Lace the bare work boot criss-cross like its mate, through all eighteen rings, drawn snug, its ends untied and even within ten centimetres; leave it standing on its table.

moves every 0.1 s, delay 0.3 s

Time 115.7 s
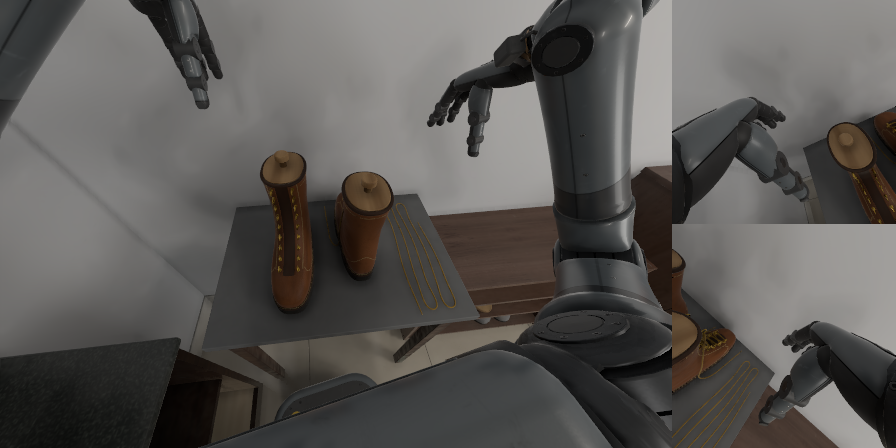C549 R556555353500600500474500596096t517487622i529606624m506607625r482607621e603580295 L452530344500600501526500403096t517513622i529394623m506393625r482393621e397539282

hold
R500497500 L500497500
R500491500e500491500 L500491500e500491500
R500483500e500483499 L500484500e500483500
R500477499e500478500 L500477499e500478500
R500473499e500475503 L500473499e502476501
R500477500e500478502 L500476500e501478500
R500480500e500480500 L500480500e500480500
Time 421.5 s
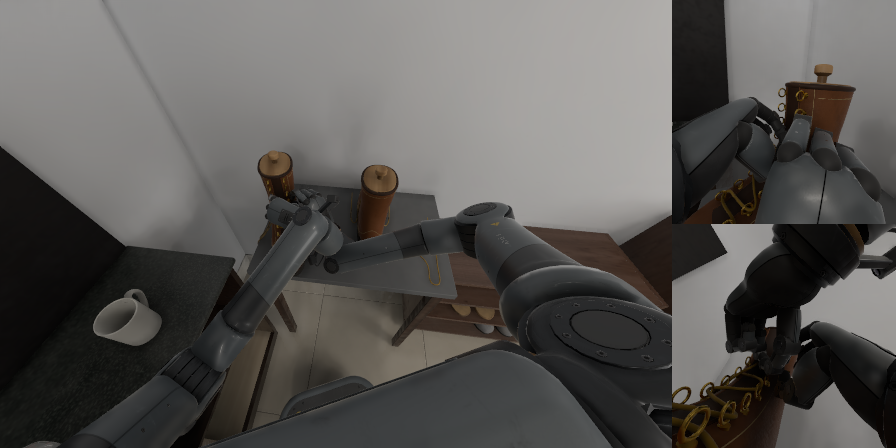C549 R470617375428509568503401517001t517534608i525559609m506544575r487540566e570584315 L461619369479560577591542492000t517460608i524451609m506455565r487458558e438615260

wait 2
Rt500503500i500497500
Rt500505500i500495500
hold
Rt500504500i500495500
Rt500503500i500495500
Rt500503500i500495499
Rt500504500i500495499
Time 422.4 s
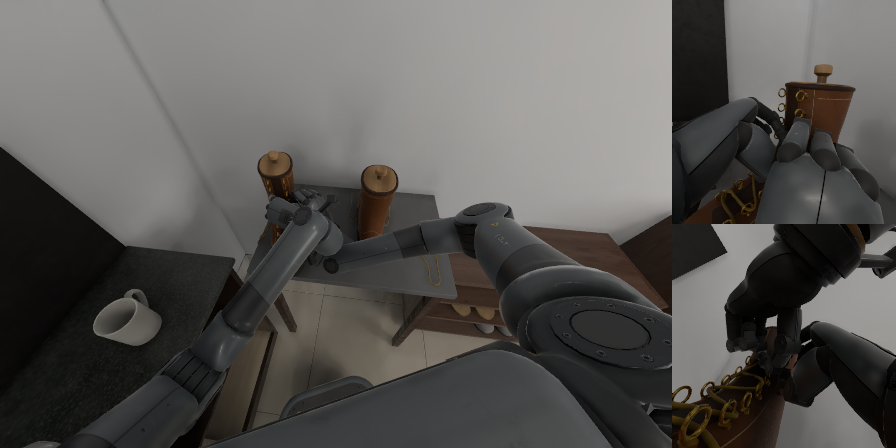C549 R470618375428509569503401517000t517538607i525555609m506544575r487540566e570584315 L461619369479560577591542492000t517460608i524451609m506455565r487458558e438615260

Rt500505499i500494498
Rt500503498i500497498
Rt501505496i500494496m500500497r500500497
hold
Rm500500497r500500497
Rm500500497r500500497
Rm500500497r500500497
Rm500500497
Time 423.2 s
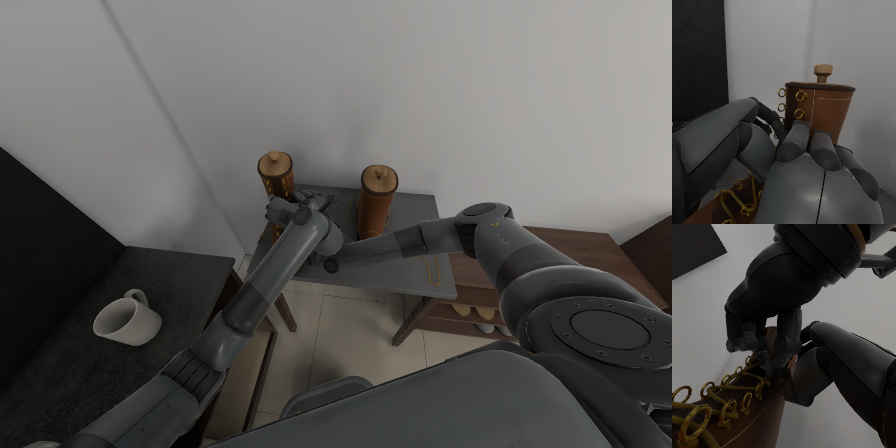C549 R470618375428509569503401517000t517538608i524551610m506544572r487540564e570584315 L461619369479560577591542492000t517460608i524451609m506455565r487458558e438615261

Rm500500497r500500497
Rm500500497r500501498
Rm500500497r500501498
Rr500501499
Rr500501499
R501499500
R502499500
R503500500
R504500500
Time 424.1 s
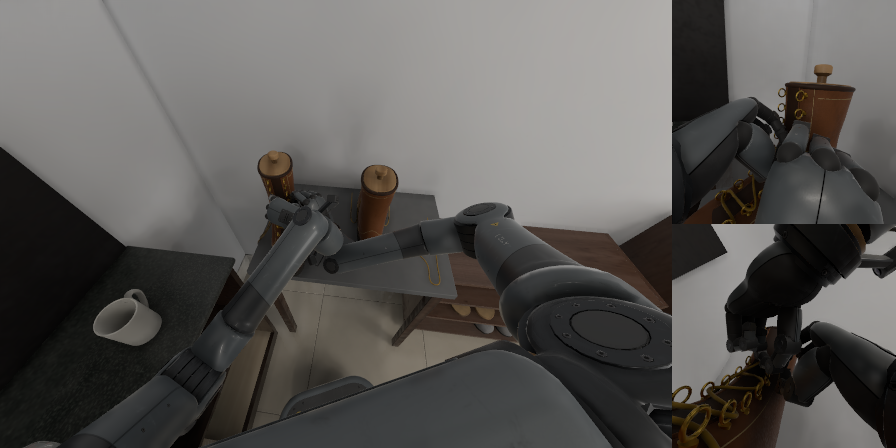C549 R470618375428509569503401517000t517538608i524551610m506544565r487542558e570584315 L461619369479560577591542492000t517460608i524451609m506455565r487458558e438615261

R504500501
R504500501
hold
hold
hold
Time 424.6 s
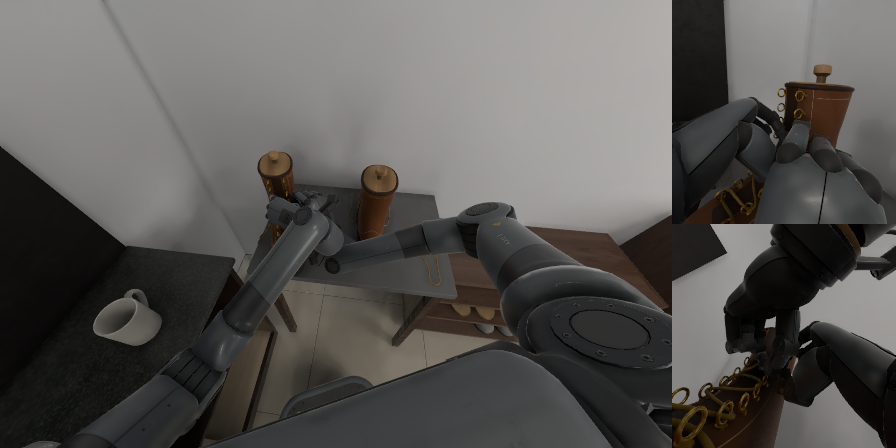C549 R471617374428509568503401517000t517538608i524551610m506544565r487542558e571584315 L461619370479560577591542492000t517461608i524451609m506455565r487458558e438615261

L500500500
hold
hold
hold
L500500500
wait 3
Li500503498
Lt501498499i500500499m500501502r500500502
Lt501502499i500495499m500500506r500501505
Lt501505500i501491500m500500506r500502507
Li501492500m500500506r500501507
Lt501504500i500494501m500501505
R500500500 Lt501503500i500495501r500500502
Lm500500502
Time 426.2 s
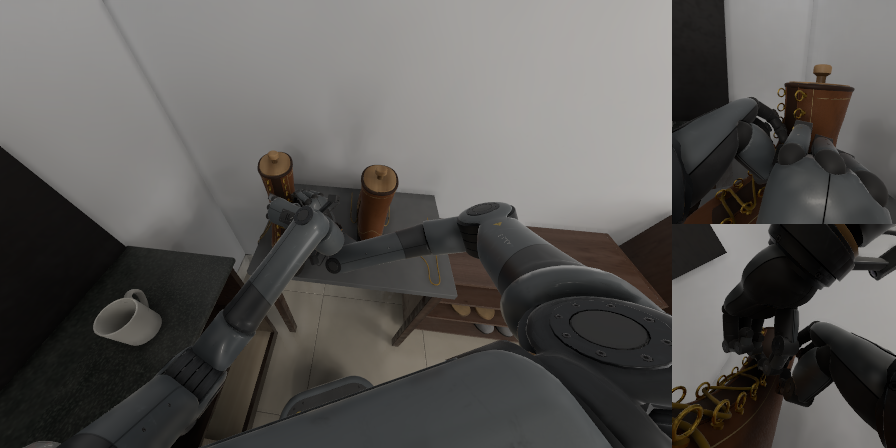C549 R472617375428509569503401517000t517538608i524551610m506544565r487542558e572583315 L461619370479560577591542492000t517463607i525445608m506456571r487460564e438615261

R498500500 L498500500
L497500500t500499500i500497501
L497499498
R500500500 L497498495
R501500499 L498497492t500501500i501495501
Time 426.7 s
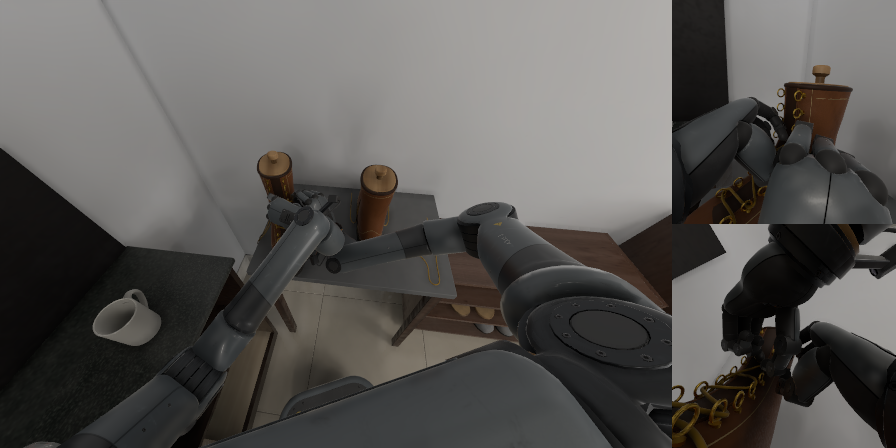C549 R471617375428509569503401517000t517538608i524551610m506544565r487542558e571583315 L461618369479560577591542492001t517467607i525442608m506456575r487460567e438615261

R505499499 L497496488
R509498498 L495496484i500497501
R514497498 L488499482i500501500
R516497499 L482503482i500503500
R514496500 L480505485
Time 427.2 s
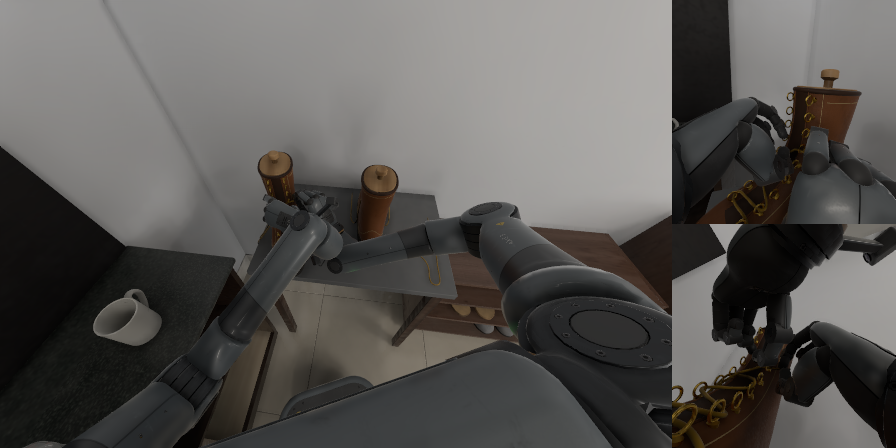C549 R473617374428510569503401517000t517538608i524551610m506544565r487542558e573583315 L460617365479560577591542492004t517467607i525437609m506456575r487460567e437617258

R511497500 L483505489
R506498500 L490503494e490500493
L495501497
L498501499
R500500500
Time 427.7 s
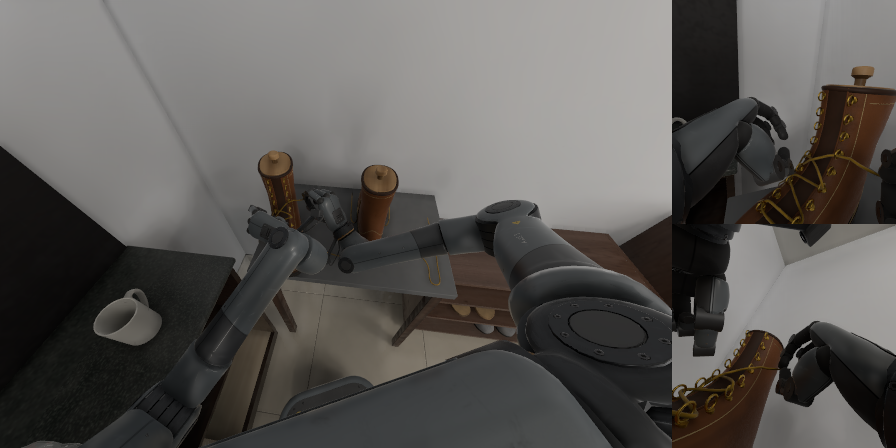C549 R480616374428510569503401517000t517538608i524551610m506544565r487542558e579581314 L451619357479560577591542492003t517467607i525440609m506456575r487460567e429620249

hold
hold
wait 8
L499501500501503499500t500501500i500501500
L498502501501506498500t500499500
L496504501502510496500
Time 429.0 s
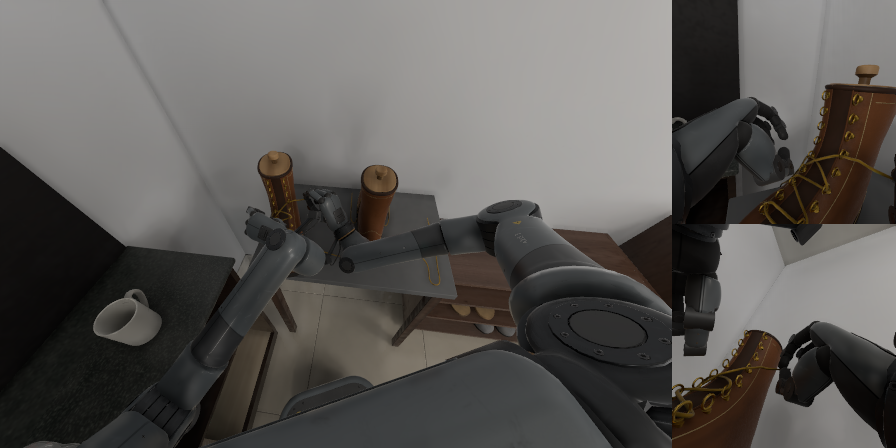C549 R480616374428509569503401517000t517538608i524551610m506544565r487542558e579581314 L450619357479560577591542492003t517467607i525440609m506456575r487460567e428619248

L494504502503514495500t500499500
R500500500 L493506502503516494500
L493506502503517493500
L494506503503518493500
L493506503503518493500
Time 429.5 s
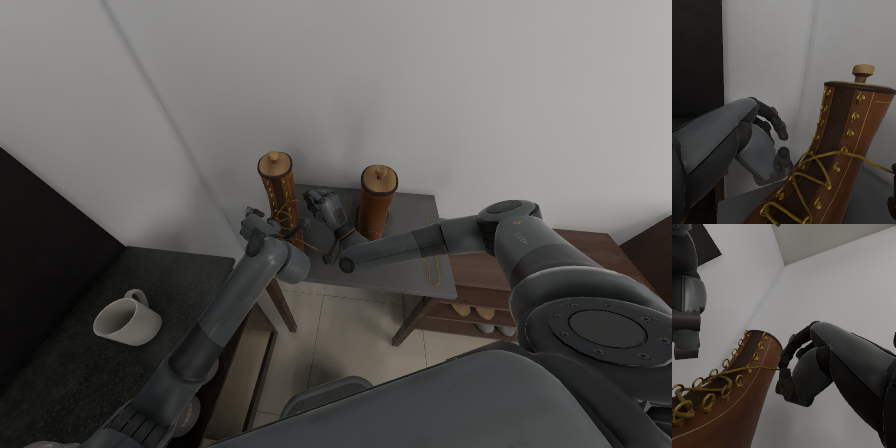C549 R480616374428509568503401517000t517538608i524551610m506544565r487542558e579581314 L449621358496558581590537478002t517467608i525441609m506456575r487460567e421619243

L493507503503518493500
L493506503503518493500
L494506503504518493500e460471500
L495506504504518493500e446449517
L492507504503518493500e453447519
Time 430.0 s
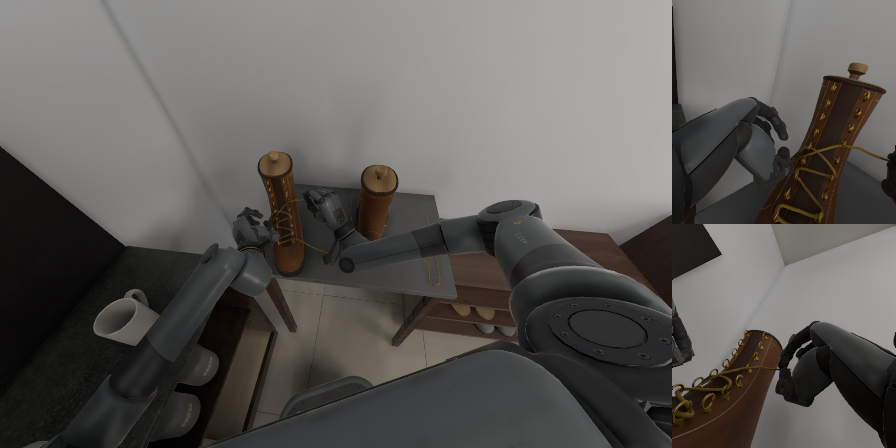C549 R480616374428509568503401517000t517538608i524551610m506544565r487542558e579581314 L447624360530552580582527450002t517467607i525441609m506456575r487460567e406614234

L489508504502517494500e471461511
L492508504503518494500e483474507
L494506505503518493500e491483506
L494507505503518493500e497494503
L494507505503517494500
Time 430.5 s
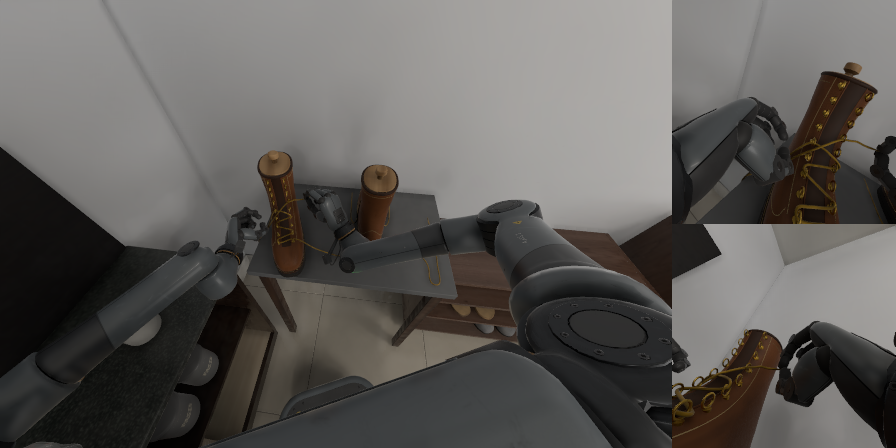C549 R480616374428510569503401517000t517538608i524551610m506544565r487542558e579580313 L445627361561542567565522428002t517467607i525441609m506456575r487460567e385594239

L495507504502516495500
L495506503502514495500
L497504502502509496500
L498503501501505498500e510512499
hold
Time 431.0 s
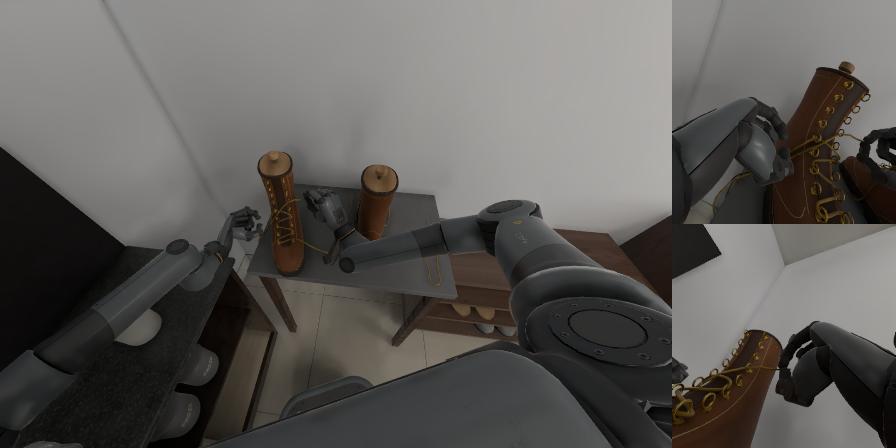C549 R480615374428510569503401517000t517538608i524551610m506544565r487542558e579580314 L442630363584530546541520411002t517467607i525441609m506456575r487460567e385594240

hold
hold
hold
L502499501497499500500
L503499501494498500500
L505499502490496500500
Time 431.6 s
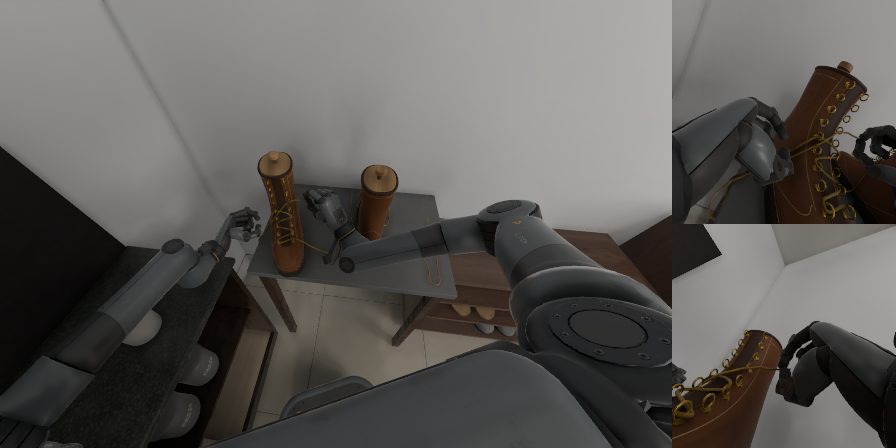C549 R480616374428509569503401517000t517538608i524551610m506544565r487542558e579580314 L442632364587527540536520409002t517467607i525441609m506456575r487460567e390600240

L506499503486495500500
L503499503484493501500
L502500503483493501500e492430543
L503501503484494501500e502436541
L505502503485495501500
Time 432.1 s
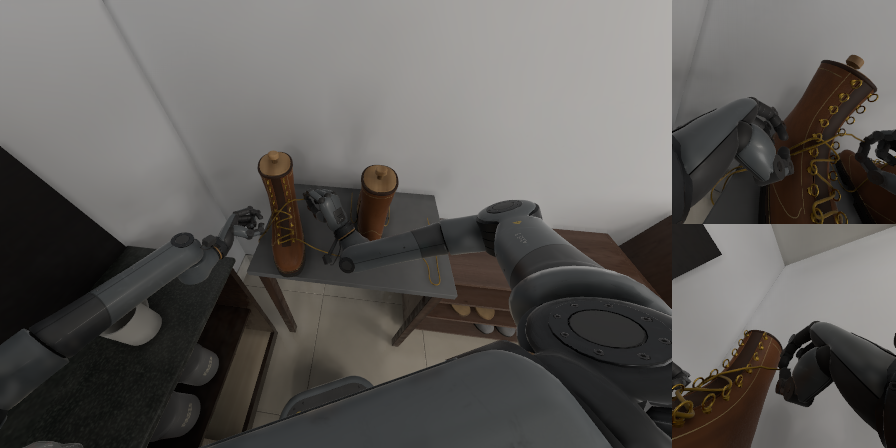C549 R480616374428509569503401517000t517538608i524551610m506544565r487542558e579581314 L444631365586532540540506409002t517467607i525441609m506456575r487460567e382584248

L505502503489496502500
L505502504493497502500
L505503503e515480521
L504503502e509491511
hold
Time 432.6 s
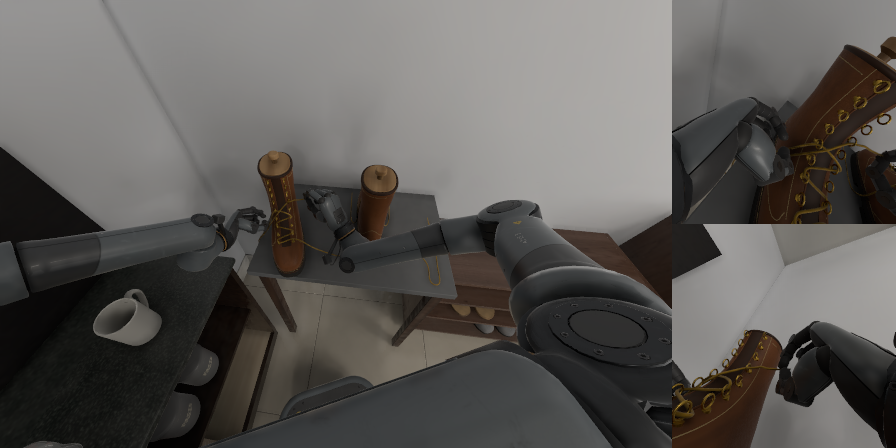C549 R480616374428509569503401517000t517538608i524551610m506544565r487542558e579580314 L446632367581544540551483416002t517467607i525441609m506456575r487460567e384553268

L501500500
hold
hold
hold
L501500500
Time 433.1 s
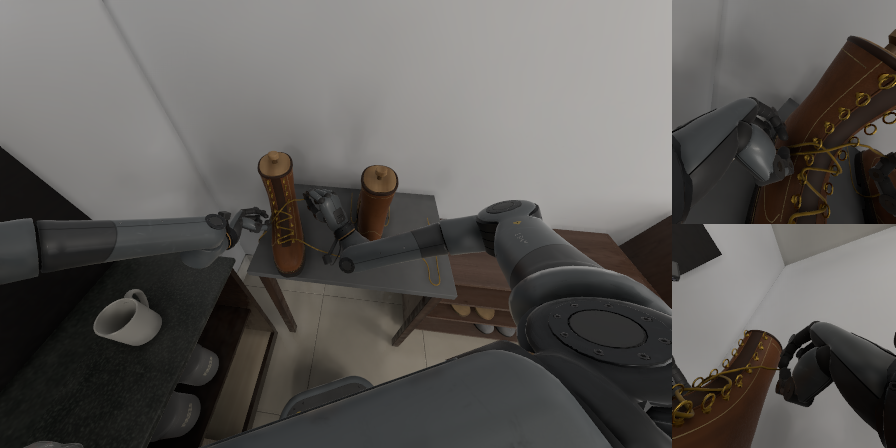C549 R480616374428509569503401517000t517538608i524551610m506544565r487542558e579581314 L447633368580545540552481417002t517467607i525441609m506456575r487460567e388548274

L502501501
L503501501e505497506
L503501501e505495505
L503500501e505497506
L502501501e504497504
L503501501e505496505
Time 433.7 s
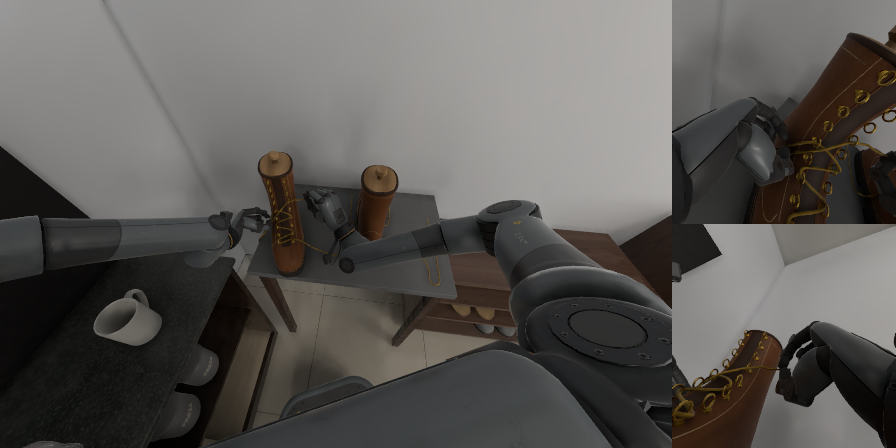C549 R480616374428509569503401517000t517538608i524551610m506544565r487542558e579581314 L449633368580545539552481417002t517467607i525441609m506456575r487460567e389547275

L500500500e499501499
Le497503497
Lt500500501
hold
hold
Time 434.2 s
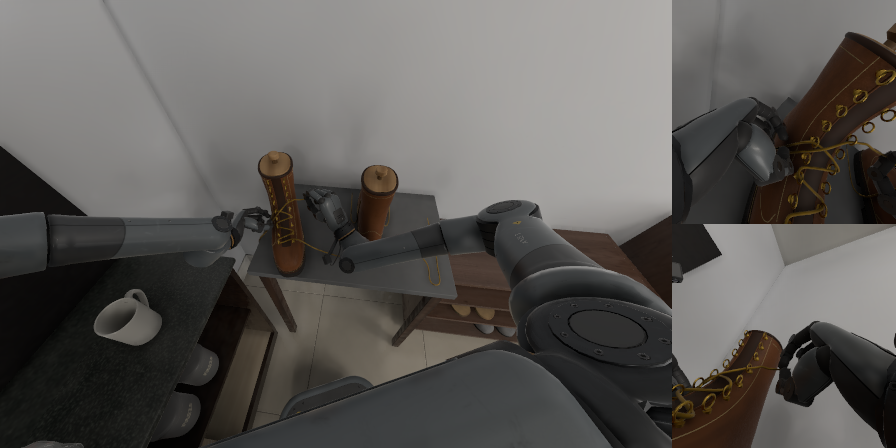C549 R480616374428510569503401517000t517538608i524551610m506544565r487542558e579580314 L449633368580545540552481417002t517467607i525441609m506456575r487460567e390546277

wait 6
Lt500496500i499505500
hold
Lt500496500i499506500
L501501501t500496500i499506499
Li499505499
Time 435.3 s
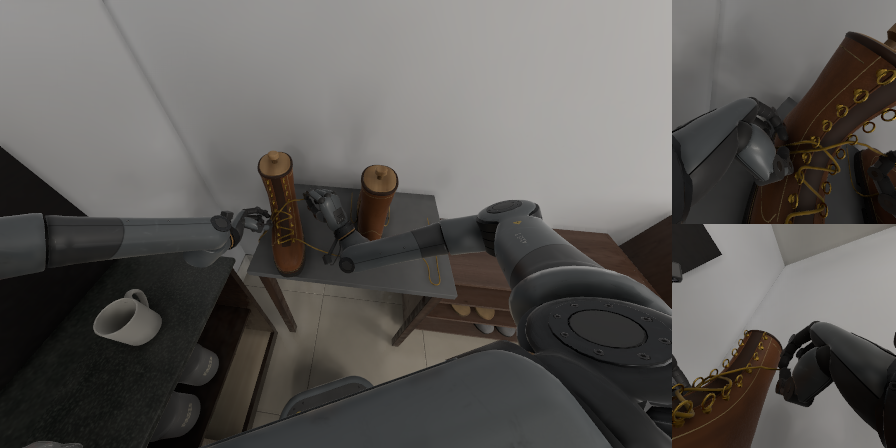C549 R480616374428509569503401517000t517538608i524551610m506544565r487542558e579580314 L449633368580545540552481417001t517466608i525442609m506456575r487460567e390546276

Lt500497500i499505499
Lt500496500i499504499
Lt501500499i500501499
Lt501497498i500503497m500500498r500500498
L501501500t501495498i500505497m500500497r500500497
hold
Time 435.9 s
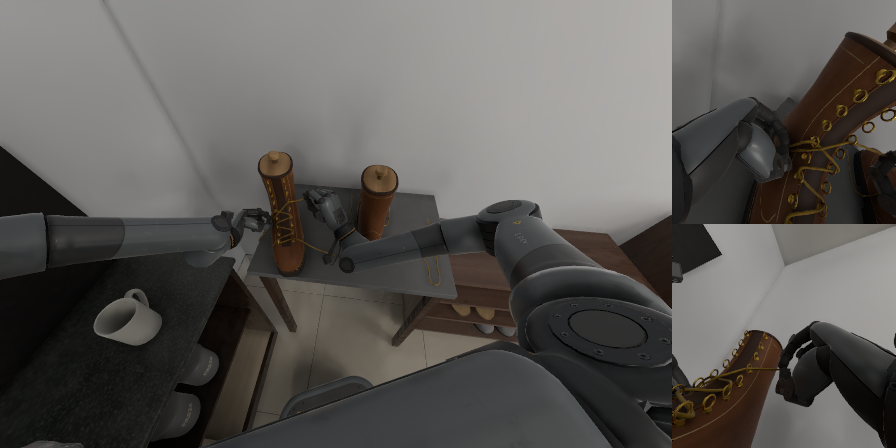C549 R480616374428509569503401517000t517538608i524551610m506544565r487542558e579581314 L449633368580545540552482417000t517462608i524450609m506456575r487460567e390546276

Lm500500497r500500497
Lm500500497r500500497
L500500500m500500497
L499499500m500500497r500500497
L498498498m500500497e502494502
L497495494m500500497r500499498
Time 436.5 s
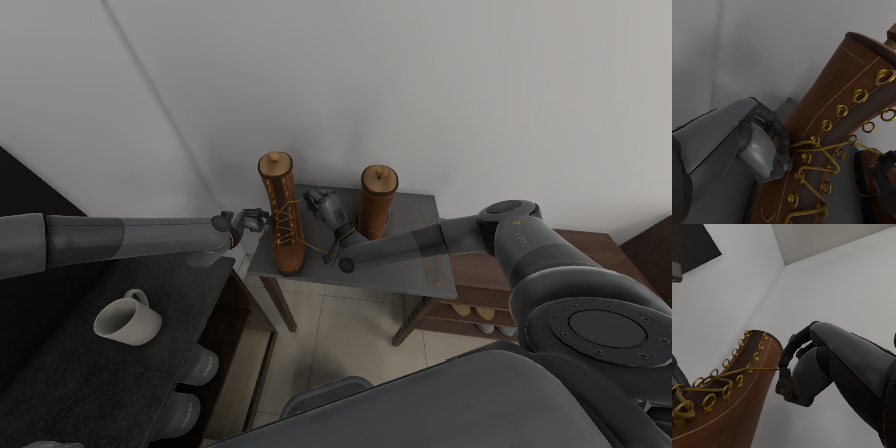C549 R480616374428509569503401517000t517538608i524551610m506544565r487542558e579581314 L449633368580545540552481417000t517461608i524450609m506456570r487460562e390546276

L499492491m500500497r500499498
L501490488
L503491487r500499499
L504493491
L503496494
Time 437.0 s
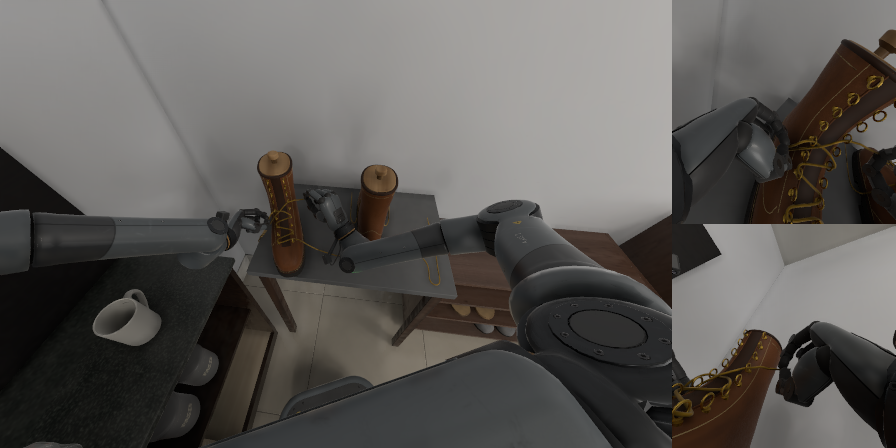C549 R480615374428509569503401517000t517538608i524551610m506544565r487542558e579580314 L448631365580545540552481417000t517461608i524450609m506456566r487459559e389543275

hold
hold
hold
hold
hold
hold
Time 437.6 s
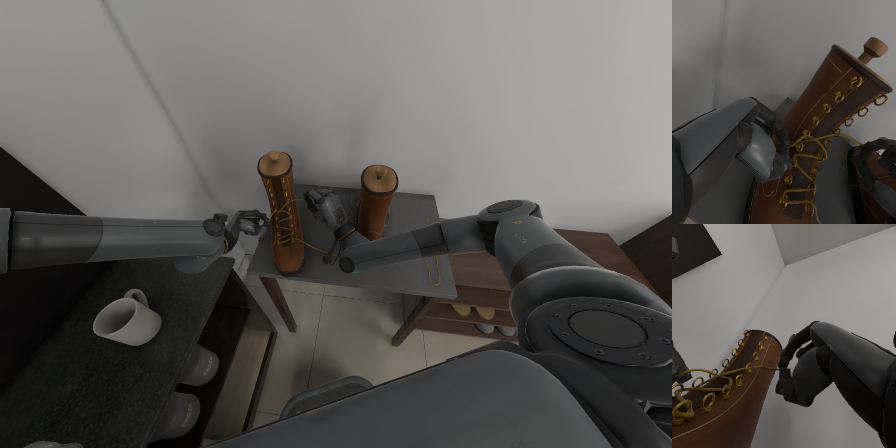C549 R480615374428509569503401517000t517538608i524551610m506544565r487542558e579580314 L449628361580545540552481417000t517461608i524450609m506456565r487458558e388539273

hold
hold
hold
hold
hold
hold
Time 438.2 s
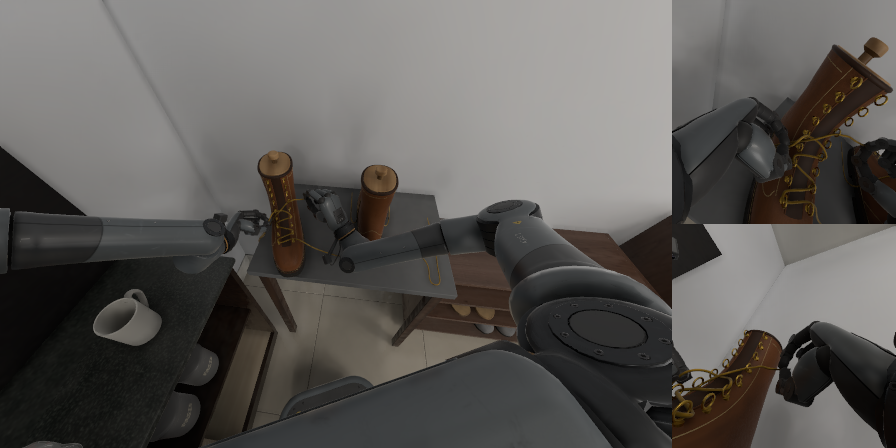C549 R480616374428509569503401517000t517538608i524551610m506544565r487542558e579580314 L449628361580545540552481417000t517461608i524450609m506456565r487458558e388539273

hold
hold
hold
hold
L503498498
L505495496
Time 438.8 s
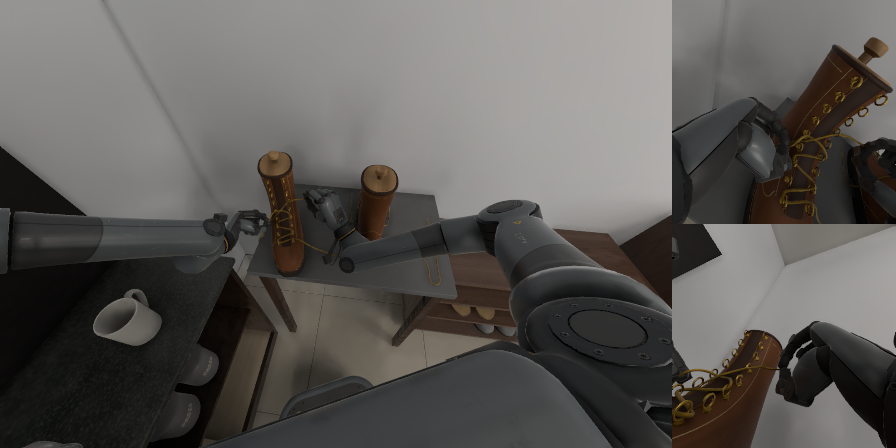C549 R480615374428509569503401517000t517538608i524551610m506544565r487542558e579580314 L449628361580545540552481417000t517461608i524450609m506456565r487458558e388539273

L508493494
R501499498 L510492493e508486506
R503496494 L509492494e510484507
R505493490 L506494496e507490505
R506488485502500499500
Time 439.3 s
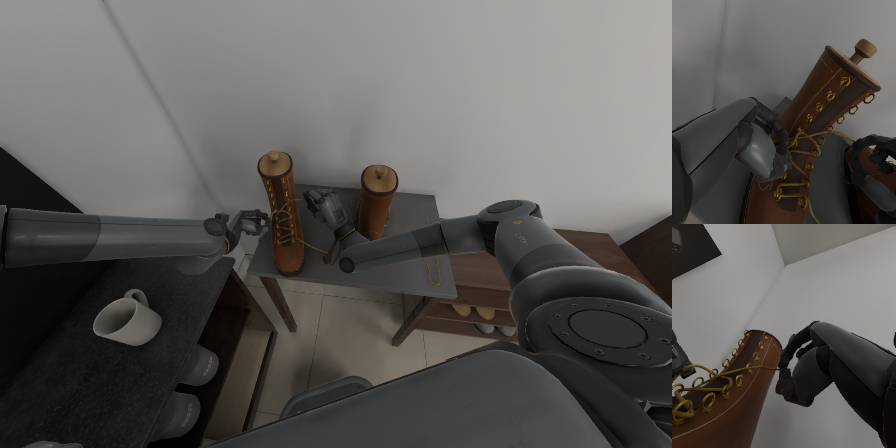C549 R480615374428509569503401517000t517538608i524551610m506544565r487542558e579580314 L452626359580545540552481417000t517461608i524450609m506456565r487458558e389538273

R508483480503499498500 L501499499
R510478476504499497500
R510472474507498496500 L500500500
R510467476510497495500e521474495
R509463478511497494500
